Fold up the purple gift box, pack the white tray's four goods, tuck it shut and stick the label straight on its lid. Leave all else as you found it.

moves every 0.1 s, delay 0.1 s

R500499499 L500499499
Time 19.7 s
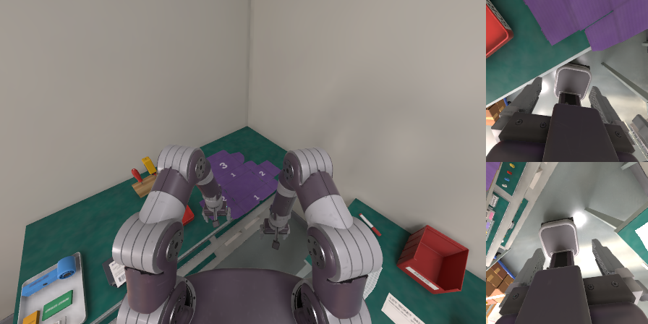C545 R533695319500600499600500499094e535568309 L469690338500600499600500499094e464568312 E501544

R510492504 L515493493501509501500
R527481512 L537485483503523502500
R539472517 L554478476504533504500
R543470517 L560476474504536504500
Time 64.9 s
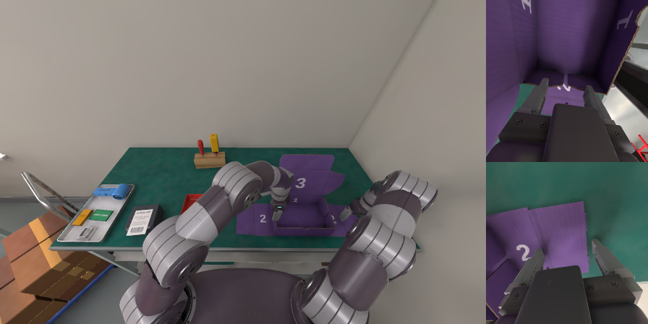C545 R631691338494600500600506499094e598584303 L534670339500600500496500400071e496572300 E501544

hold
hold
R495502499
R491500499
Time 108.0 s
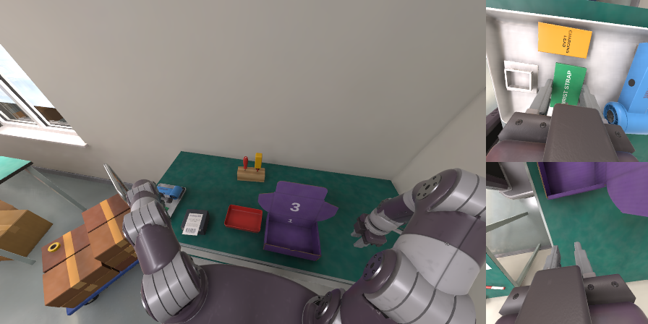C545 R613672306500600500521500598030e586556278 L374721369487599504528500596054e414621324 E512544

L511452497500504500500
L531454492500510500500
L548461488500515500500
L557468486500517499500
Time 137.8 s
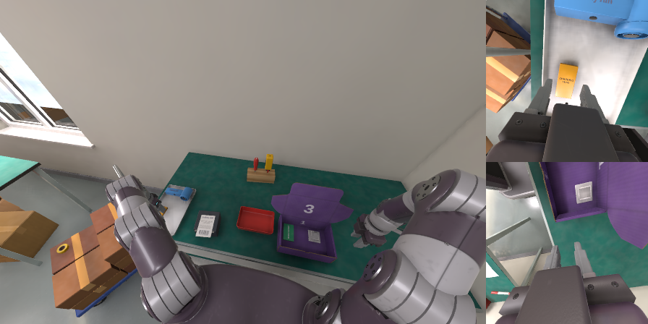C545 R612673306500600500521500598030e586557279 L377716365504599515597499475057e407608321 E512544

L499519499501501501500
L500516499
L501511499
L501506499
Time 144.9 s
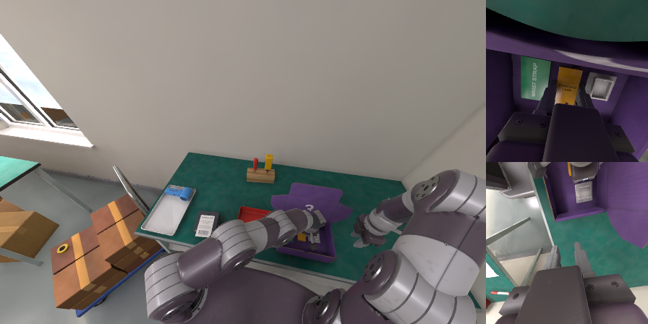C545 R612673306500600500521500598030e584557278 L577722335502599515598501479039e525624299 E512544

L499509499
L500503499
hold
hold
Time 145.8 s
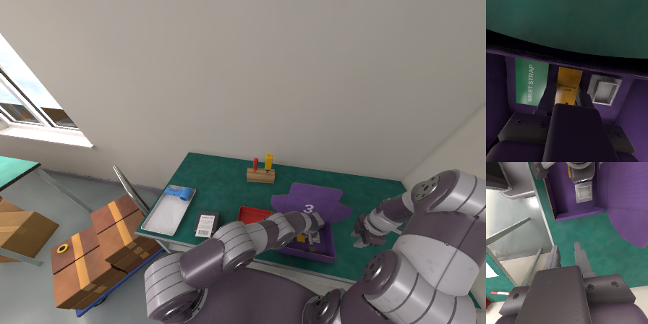C545 R612673306500600500521500598030e584557279 L576725335503599516598501479039e525628299 E512544

hold
hold
hold
hold
L499482499
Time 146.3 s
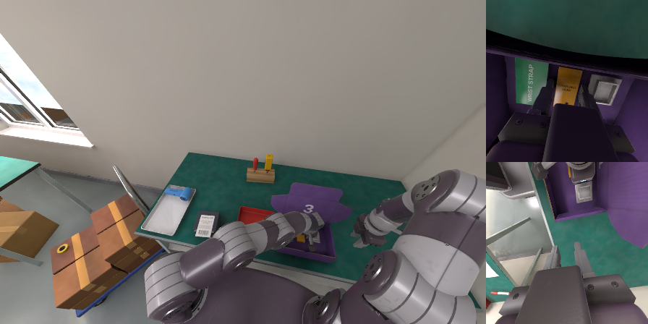C545 R612673306500600500521500598030e584557279 L577725335503599516598501479050e525628299 E512544

L499457499
L497439500500501499500
L491438500499502500500
L473452502499508501500
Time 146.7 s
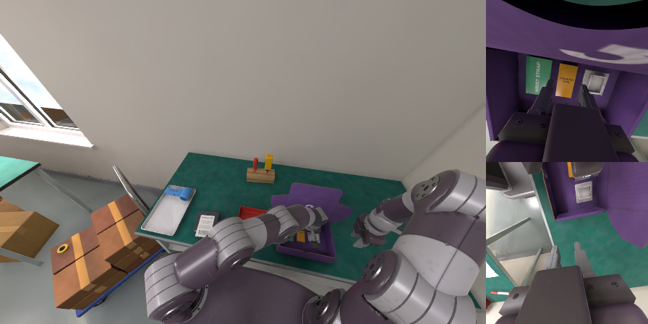C545 R612673306500600500521500598030e584557279 L576711335504599516598500478050e524614299 E512544

L452475504498514502500
L438491506497518502500
L433496506497519503500
L433497506498519503500
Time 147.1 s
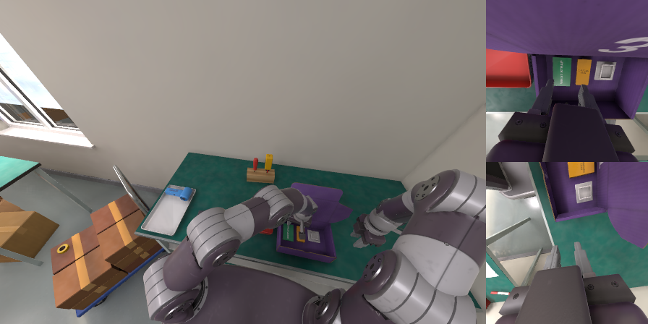C545 R612673306500600500521500598030e584557279 L560698337505599512592500462050e515593301 E512544

L433497506498519503500
L433497506498519503500
L433498506498519503500
L433498510498520502500
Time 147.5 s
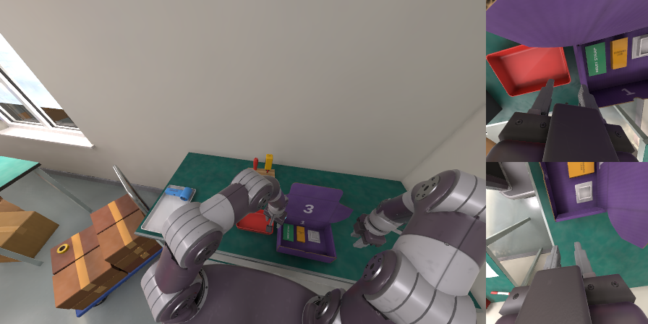C545 R612673306500600500521500598030e585557279 L533697339505600508579501438050e502584306 E512544

L435498514498520502500
L436499520498520503500
L438499526499520503500
L441499531500519502500
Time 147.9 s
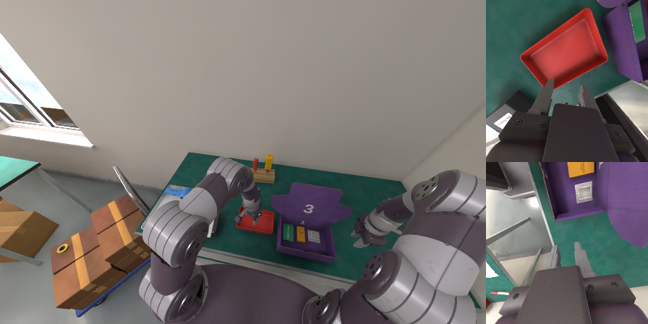C545 R612673306500600500521500598030e585557279 L507697345505600503558500418050e487580313 E512544

L442500534500519502500
L442500535501520503500
L443500536501520503500
L443500535501520502500
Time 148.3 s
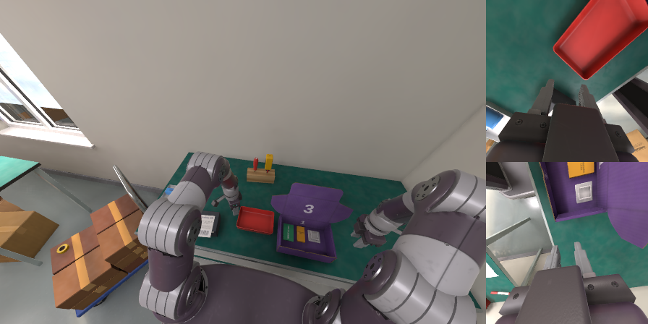C545 R612673306500600500521500598030e585557278 L484697358504600501533500406050e473581321 E512544

L443500535500519502500
L443500535500519502500
L444500536501520502500
L444499535501520502500
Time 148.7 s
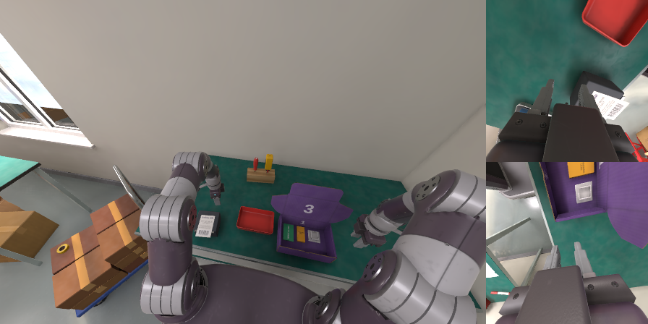C545 R612673306500600500521500598030e585557278 L461697373503600500506500400050e459587328 E512544

L444500535501519502500
L450510530501517502500
L460523525501514502500
L474522515501509501500
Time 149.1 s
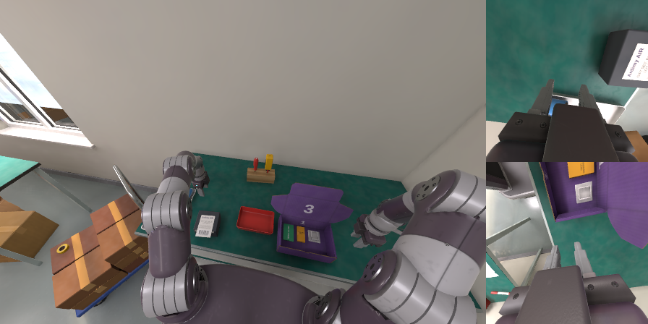C545 R612673306500600500521500598030e585557278 L439699387501600499479500402050e447598334 E512544

L488511507501504501500
L496502502
hold
hold
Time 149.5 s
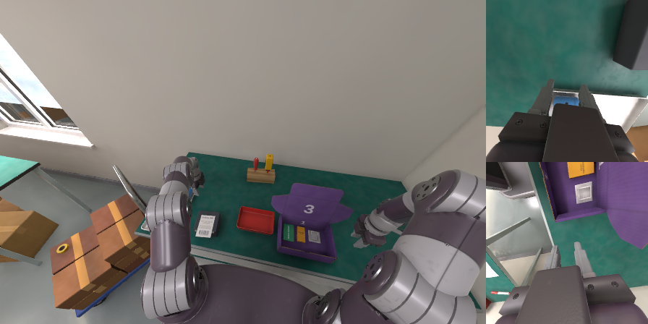C545 R612673306500600500521500598030e585557278 L433705391500600500471500404050e444607336 E512544

L500499499
hold
B500506500
B500518500
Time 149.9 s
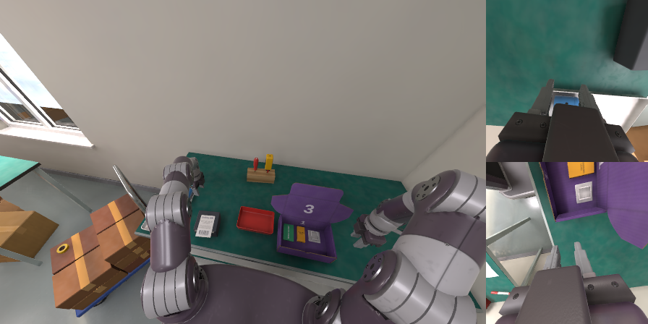C545 R612673306500600500521500598030e585557278 L432705392500600500471500404050e444607337 E512544

B500534500
B499548499
B499556499
B500557500
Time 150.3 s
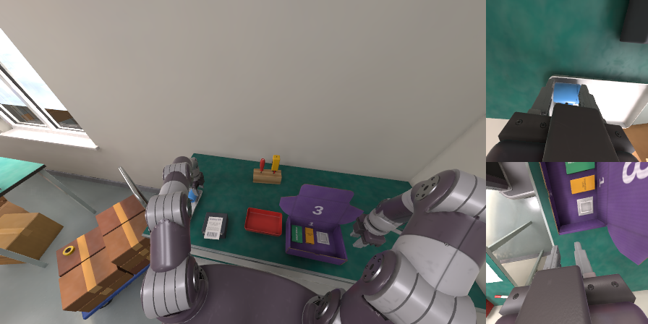C545 R611673306500600500521500598030e586557278 L431705392500600500471500404050e445607336 E512544

B500553500
B500543500
B500529500
hold
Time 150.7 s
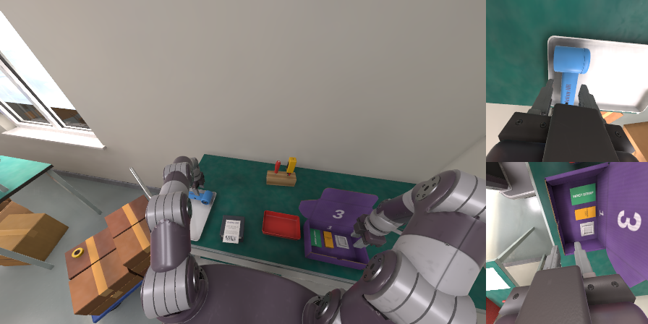C545 R613672306501600500521500598030e589557277 L434705391500600500471500404050e448607336 E512544

hold
hold
hold
hold
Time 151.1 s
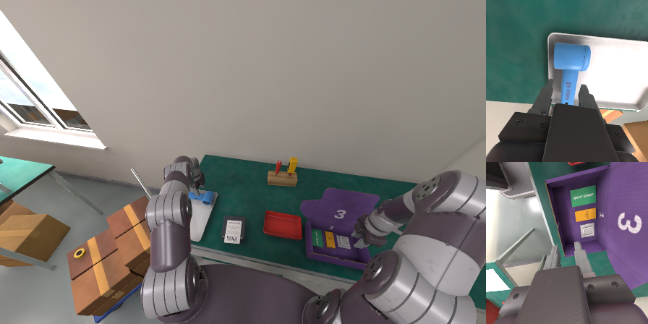C545 R612673306500600500521500598030e584557278 L432704392500600500471500404050e443607337 E512544

hold
hold
hold
hold
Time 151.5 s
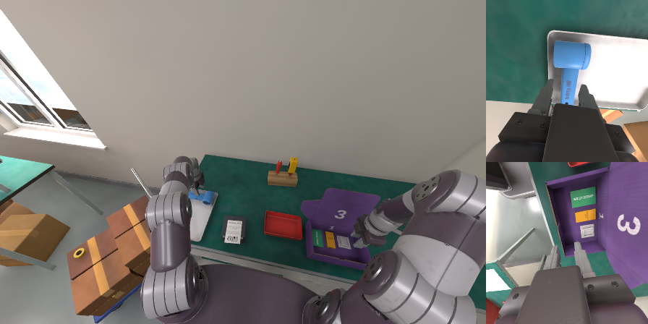C545 R612673306500600500521500598030e586557278 L433705392500600500471500404050e444607336 E512544

hold
hold
L498512496500494500503
L497525494500489500500
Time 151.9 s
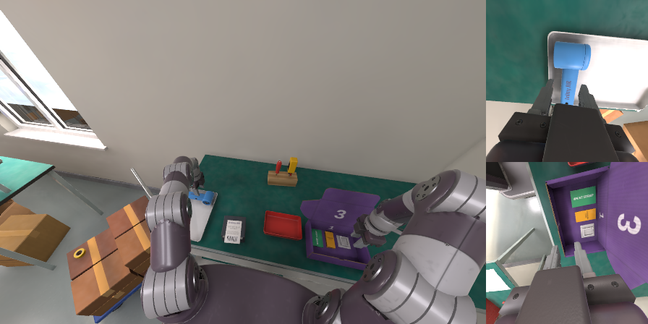C545 R612673306500600500521500598030e585557278 L432705392500600500472500404050e444607337 E512544

L497528495500491500500
L499522498
L500515499
L500510499
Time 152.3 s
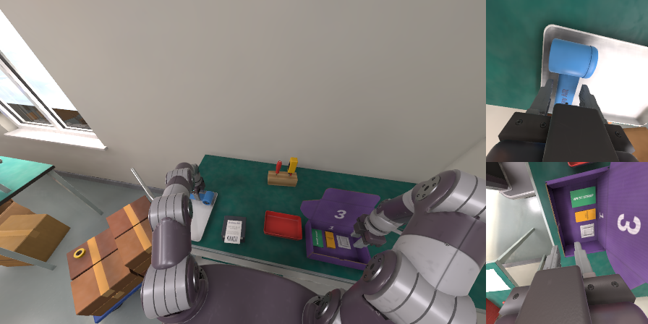C545 R612673306500600500521500598030e585557278 L432716390500600500482500402053e443615337 E512544

L500506499
L500504499
hold
hold
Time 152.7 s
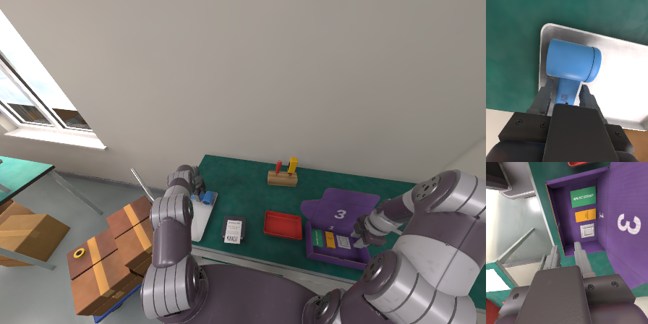C545 R612673306500600500521500598030e585557278 L432719390500600500482500402053e443618337 E512544

hold
hold
L500499499500500500494
hold
L500499499500500500494
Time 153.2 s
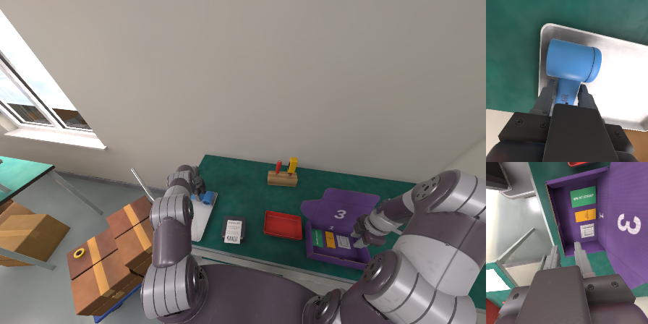C545 R612673306500600500521500598030e585557278 L432719390500600500482500402047e443619337 E512544

hold
L500499499500500500494
hold
L500499499500500500494
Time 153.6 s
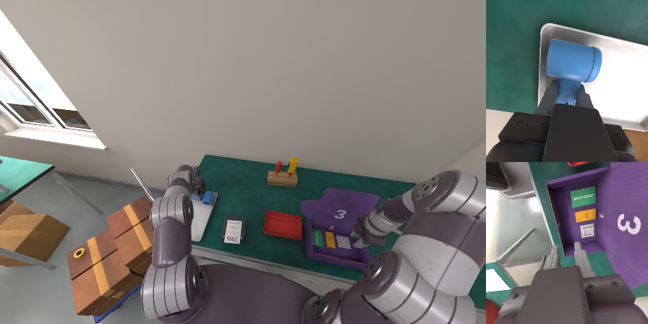C545 R612673306500600500521500598030e585557278 L432719390500600500482500402038e443619337 E512544

hold
L500497499
L500489499
L500478499
L500464499
L503454498
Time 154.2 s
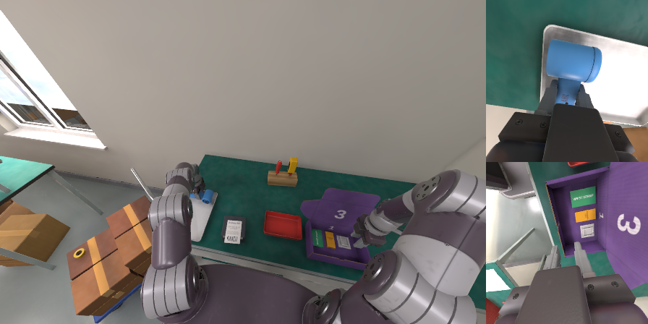C545 R612673306500600500521500598030e585557278 L432713390500600500482500402038e443615337 E512544

L518452491500500499500
L535458483
L548469477
L554480474
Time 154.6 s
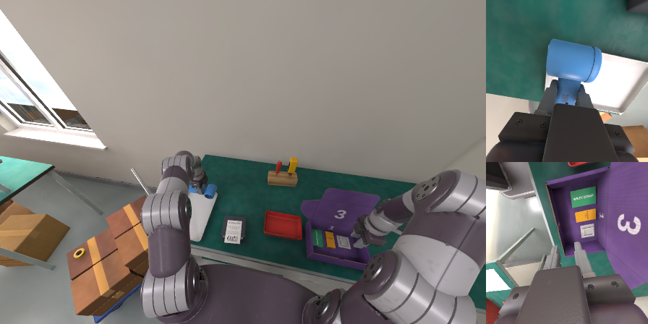C545 R612673306500600500521500598030e586557278 L441696386500600501482501402038e448596334 E512544

L556490473
L557496473
L558499472
L558499472
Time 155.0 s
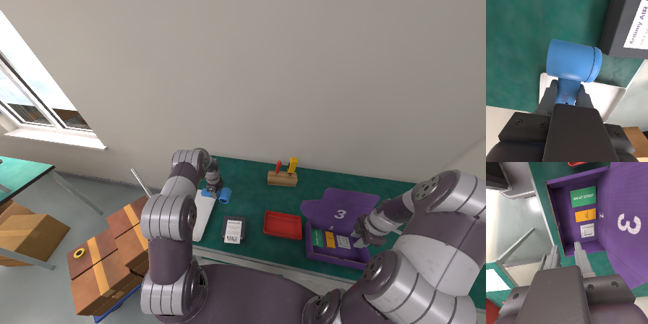C545 R612673306500600500521500598030e585557278 L464692375500600501482501402038e460585328 E512544

L558499472
L558499472
L557499472499501499500
L558499473
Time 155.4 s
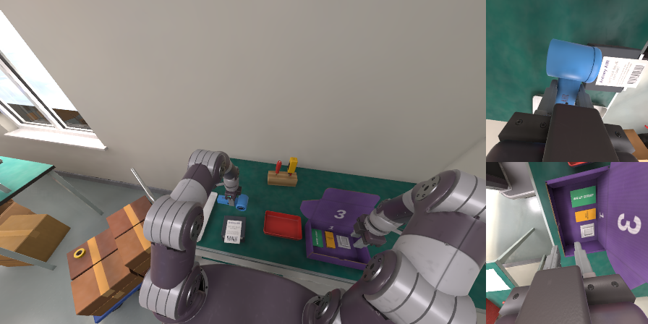C545 R612673306500600500521500598030e585557278 L488692364499600501481500402038e474581323 E512544

L558499473
L558499472
L558499472
L558499473
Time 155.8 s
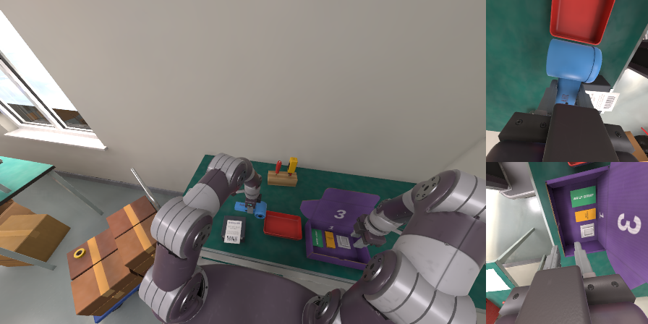C545 R612673306500600500521500598030e585557278 L512692354499600500481500402038e488581317 E512544

L557499474
L552499475499501499500
L535499483
L514499492
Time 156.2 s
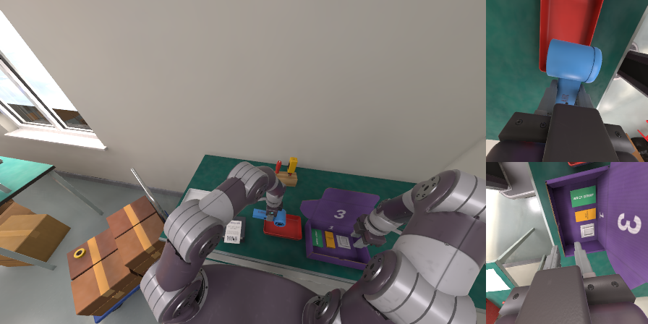C545 R612673306500600500521500598030e585557279 L534692344499600500480500402038e501583311 E512544

hold
hold
hold
hold
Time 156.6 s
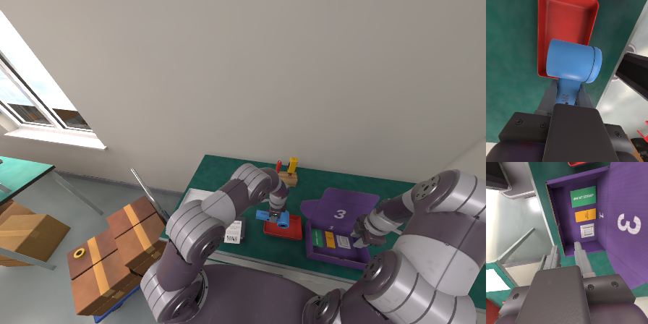C545 R612673306500600500521500598030e585557278 L536692343500600500480500402038e504584309 E512544

hold
hold
L498499499
hold
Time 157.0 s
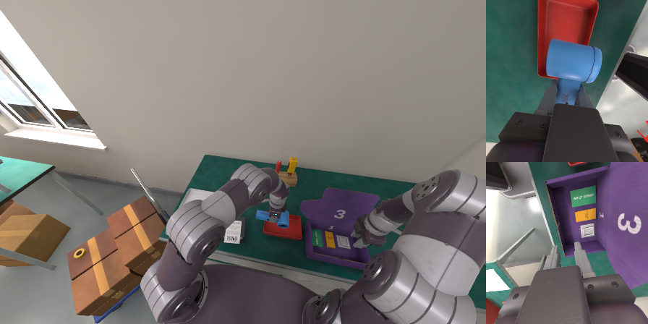C545 R612673306500600500521500598030e585557278 L536692343500600500480500402038e503584310 E512544

L498499500
hold
hold
hold
B500498500
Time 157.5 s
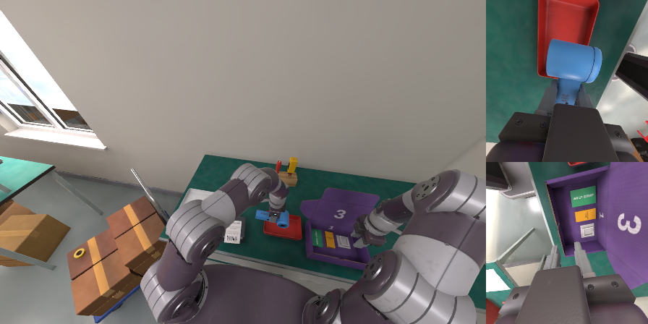C545 R612673306500600500521500598030e585557278 L535692343500600500480500402038e503584310 E512544

B498491500
B496480500
B494468500
B493459500
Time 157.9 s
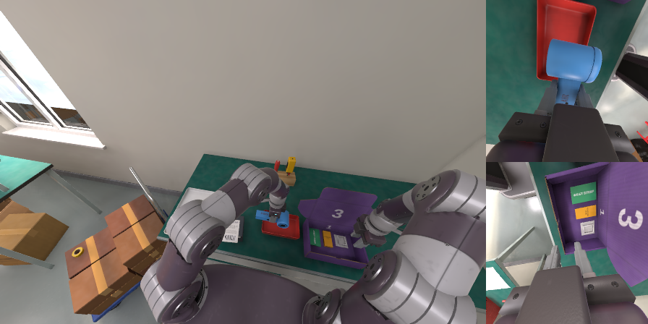C545 R613673306501600500521500598030e586557278 L537692343501600499480500402038e504584309 E512544

B491450500
B490444500
L499499499 B489438500
B488436500
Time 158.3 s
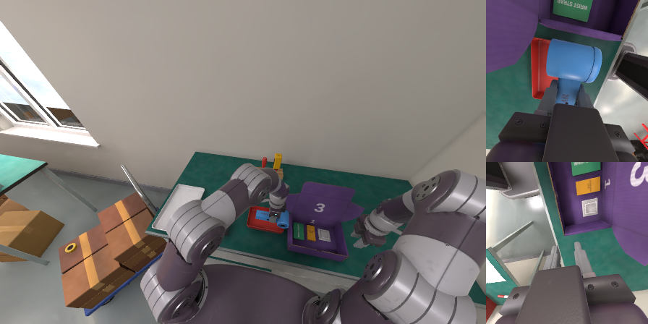C545 R612673306500600500521500598030e582557279 L536692343500600500480500402038e501584311 E512544

B488434500
B488434500
B488436500
B489442500
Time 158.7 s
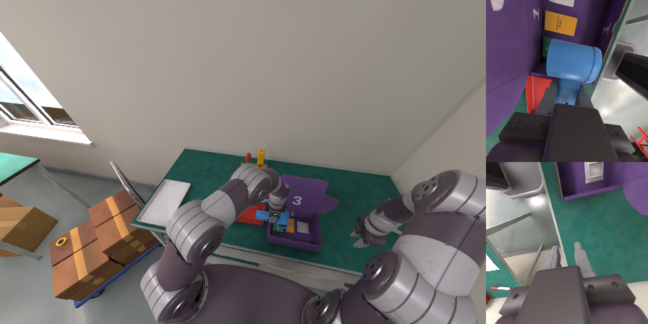C545 R612673306500600500521500598030e581557280 L535692343500600500480500402038e500584311 E512544

B490447500
B492455500
B494464500
B495473500
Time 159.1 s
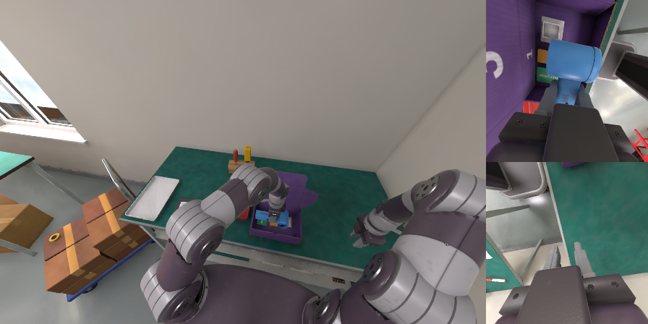C545 R611673307500600500521500598030e582557280 L535692344500600500480500402038e500584311 E512544

B497485500
hold
hold
hold
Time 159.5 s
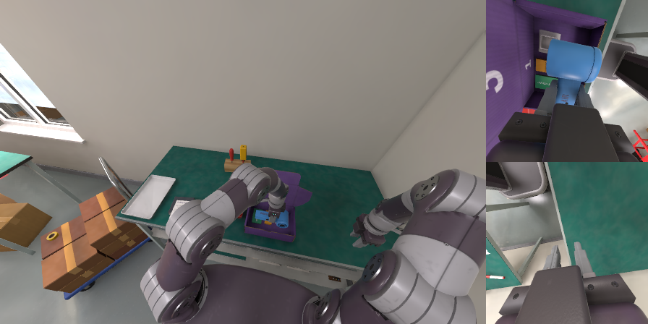C545 R611673307500600500521500598030e583557279 L534692344500600500480500402038e502584310 E512544

hold
hold
hold
hold
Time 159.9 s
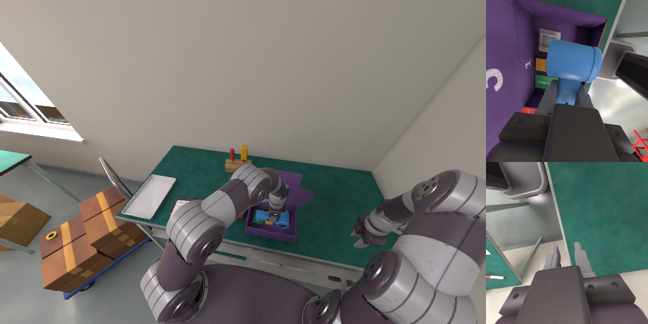C545 R612673306500600500521500598030e585557278 L535693343500600500480500402038e503584310 E512544

hold
L497505498
L496513497
L497526497
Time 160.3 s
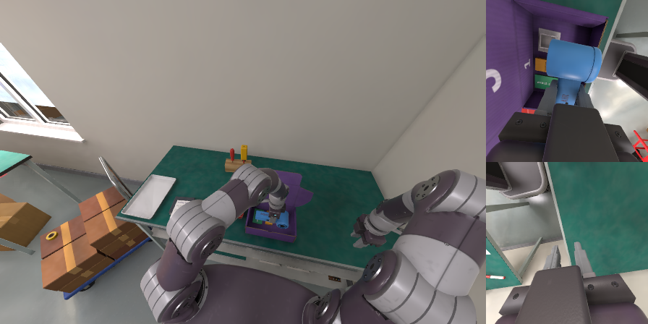C545 R612673306500600500521500598030e585557278 L535694343500600500480500402038e504584310 E512544

L498536499
L499543499
L499542499501499499500
L498534498
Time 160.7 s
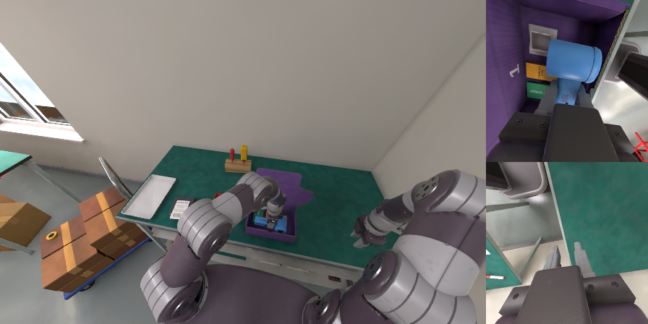C545 R612673306500600500521500598030e585557278 L535710343500600499480499402038e506595313 E512544

L498523499
L499513499
L499507499
hold
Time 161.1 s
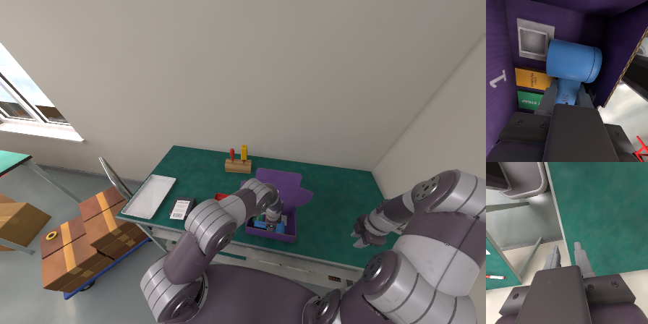C545 R612673306500600500521500598030e585557278 L535719342500600500481500402038e508604314 E512544

L499501500
hold
hold
L499499499
hold
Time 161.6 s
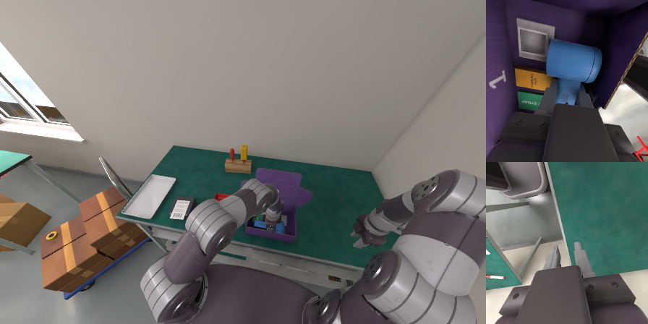C545 R612673306500600500521500598030e585557279 L535719343500600500481500402038e508605314 E512544

hold
hold
R499499499500500500520 L499499499500500500513
R499499499
hold
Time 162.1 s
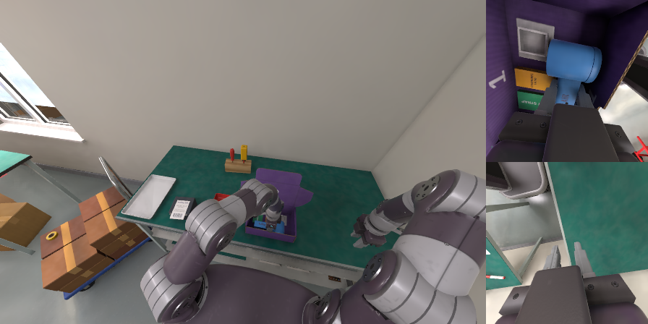C545 R612673306500600500521500598041e585557279 L535719342500600500481500402046e508605314 E512544

hold
R496498505 L499490500
R489496520501500500500 L499469500
R483494533502500499500 L498449500
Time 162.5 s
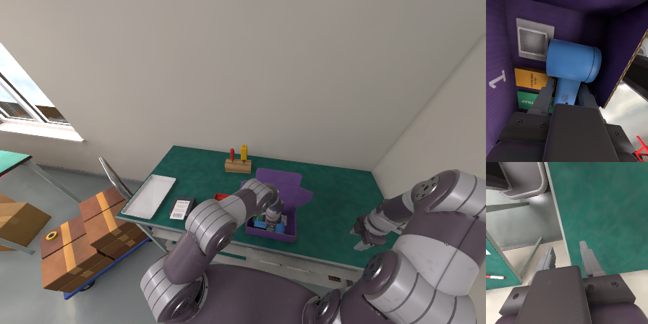C545 R612673307500600500521500598050e584557279 L535718342500600500481500402051e507604314 E512544

R481494538503500499500 L493442501
R481494539503499500500 L483444505
R481494539503499500500 L470451510
R481494539503500500500 L460458514
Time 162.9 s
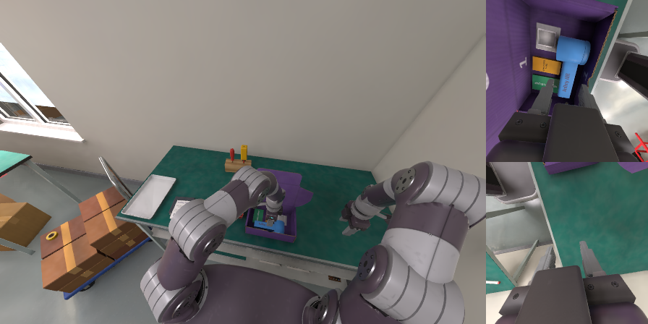C545 R605671322501600502521498598050e580558285 L532696344501600501481501402051e502585311 E512544

R480493539503500500500 L455462516
R480493540503500499500 L453463519
R481493539504499499500 L455465524501501501500
R482494539 L459468532502500501500
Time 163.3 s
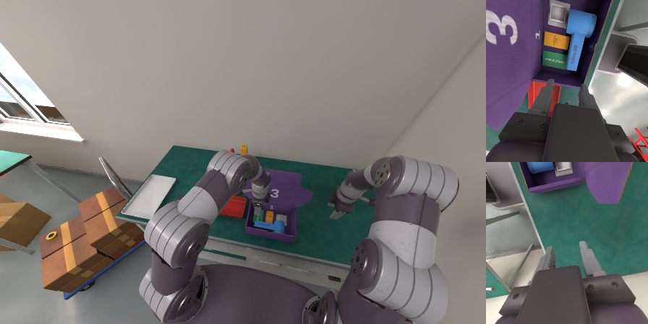C545 R598669338502600505521494598050e575560292 L515680350501600500481501402051e489572311 E512544

R482494538503500500500 L465473541504500500500
R482497538503500500500 L471479549505500500500
R482503537 L475483554506500500500
R483513531500500500500 L482494551505500500500
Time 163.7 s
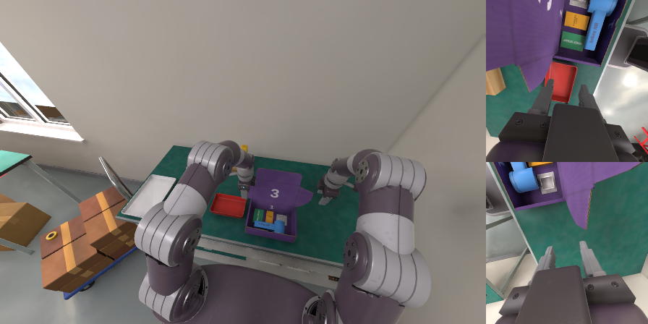C545 R591667355502600509520491598050e571564299 L501669366502600505480505402051e480568314 E512544

R487524523498500501500 L495517538501500500500
R491528513497500501500 L504531523498500501500
R496518505 L506523510
R499506500 L503508502
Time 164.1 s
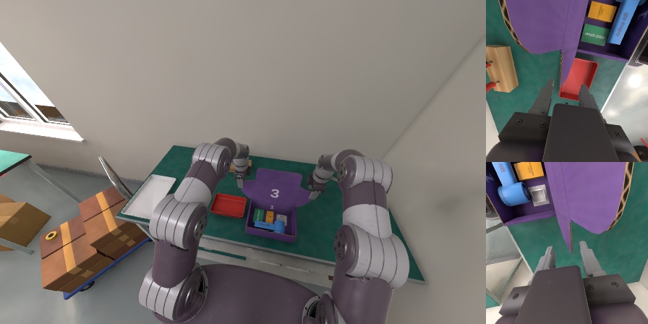C545 R585676365502600506520494598050e570575308 L498674383502600506480506402051e479578324 E512544

R499499498 L500500498
hold
hold
hold
